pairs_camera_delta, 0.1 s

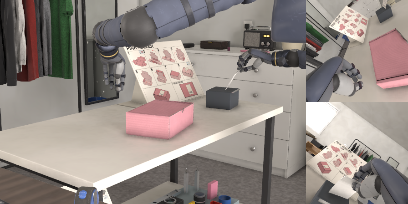R 371 -141 1857, -66 59 47, -59 -79 15, 0, tips 15 41 123, 21 52 124, 4 55 125, -13 51 121, -28 53 109. L -112 -49 1458, 2 95 30, -11 30 -95, 4, tips 15 -37 124, 21 -56 125, 4 -56 125, -13 -57 122, -28 -59 110. Base. Camera 413, 0 -98 -21

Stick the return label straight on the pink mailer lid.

R: position x=+0 y=-28 z=-6 rotation rx=+0.0 ry=-0.1 rz=+0.1 thumb thumb_x=+0 thumb_y=+2 thumb_z=-1 index index_x=+0 index_y=-3 index_z=-1 middle middle_x=+0 middle_y=-2 middle_z=-1 ring ring_x=+0 ring_y=+0 ring_z=+0 little little_x=+0 little_y=+0 little_z=+0 | L: position x=+0 y=+0 z=+0 grip=-1 thumb thumb_x=+1 thumb_y=+0 thumb_z=+0 index index_x=+0 index_y=+0 index_z=+0 middle middle_x=+0 middle_y=+0 middle_z=+0 ring ring_x=+0 ring_y=-1 ring_z=+0 little little_x=+0 little_y=-1 little_z=+0 | base forward=+0 left=+0 turn_left=+0.0
